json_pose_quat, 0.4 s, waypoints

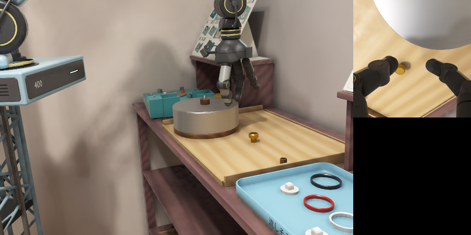R 639 259 142, 0 0 -100, 38 93 0, 41, tips 0 -33 175, 30 122 159, 0 31 178, -30 120 161. Camera 700 -925 402, -20 95 -26, 98 18 -7
{"arm": {"position": [0.639, 0.259, 0.142], "rotation": [0.001, -0.192, -0.981, 0.000], "gripper": 0.041, "thumb": [0.000, -0.033, 0.175], "index": [0.030, 0.122, 0.159], "middle": [0.000, 0.031, 0.178], "ring": [-0.030, 0.120, 0.161]}}

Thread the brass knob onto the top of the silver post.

{"arm": {"position": [0.694, 0.210, 0.094], "rotation": [-0.001, -0.090, -0.996, -0.002], "index": [0.030, 0.125, 0.157], "ring": [-0.030, 0.126, 0.156]}}
